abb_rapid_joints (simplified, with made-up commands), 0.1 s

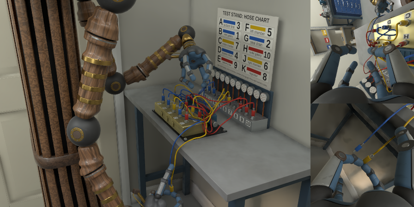R joints 12 -23 25 50 112 -90 -59, 273 -215 642, 81 58 3, 58 -81 0, 0, tips 0 -9 161, 123 0 173, 0 9 161, -123 0 174. L joints -12 8 3 118 64 -114 -17, 472 -61 1048, -22 -80 -56, -57 57 -59, 52, tips 0 36 179, 36 0 179, 0 -36 179, -36 0 179. Torso joints 458. Camera -202 -1204 1485, 35 86 -38, 92 -39 -3
T_ROB_R: MoveAbsJ [11.8,-22.5,25.4,50.0,112.1,-90.2,-59.3], v10, fine, tool0;
T_ROB_R: g_MoveTo 0.0;
T_ROB_R: Set_thumb [0.0,-9.4,161.3];
T_ROB_R: Set_index [123.5,0.2,173.2];
T_ROB_R: Set_middle [0.0,9.0,161.2];
T_ROB_R: Set_ring [-122.8,0.0,173.8];
T_ROB_L: MoveAbsJ [-11.8,7.7,2.5,118.1,64.0,-113.6,-16.8], v10, fine, tool0;
T_ROB_L: g_MoveTo 52.4;
T_ROB_L: Set_thumb [0.0,36.1,178.6];
T_ROB_L: Set_index [36.2,-0.3,178.8];
T_ROB_L: Set_middle [0.3,-35.9,178.7];
T_ROB_L: Set_ring [-35.7,0.1,179.0];
Set_torso [457.7];

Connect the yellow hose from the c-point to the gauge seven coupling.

T_ROB_R: MoveAbsJ [11.4,-23.6,27.0,51.1,111.9,-91.4,-58.6], v150, fine, tool0;
T_ROB_R: Set_thumb [0.0,-2.4,155.9];
T_ROB_R: Set_index [115.5,0.2,177.2];
T_ROB_R: Set_middle [0.0,-1.7,152.9];
T_ROB_R: Set_ring [-117.5,0.0,176.3];
T_ROB_L: g_MoveTo 52.2;
T_ROB_L: Set_thumb [0.0,36.6,178.6];
T_ROB_L: Set_index [36.1,-0.2,179.0];
T_ROB_L: Set_middle [0.0,-36.3,179.0];
T_ROB_L: Set_ring [-36.3,0.1,178.9];
